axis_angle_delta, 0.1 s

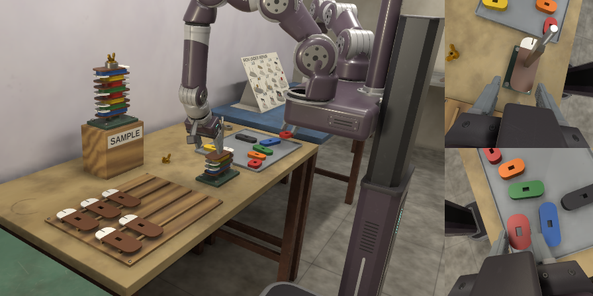R 289 -296 864, 12 52 -84, 97 -23 0, 41. L 360 182 907, 6 -53 -85, -99 -11 0, 65. Base. Camera -276 1169 1347, 48 -80 -35, -84 -53 7

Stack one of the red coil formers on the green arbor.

right position: 0.7 4.2 3.4; rotation: 0.43 0.06 0.90 1.9; gripper: 3.1
left position: 1.2 3.1 -0.5; rotation: 0.00 0.01 1.00 9.1
base: 0.0 0.0 0.0
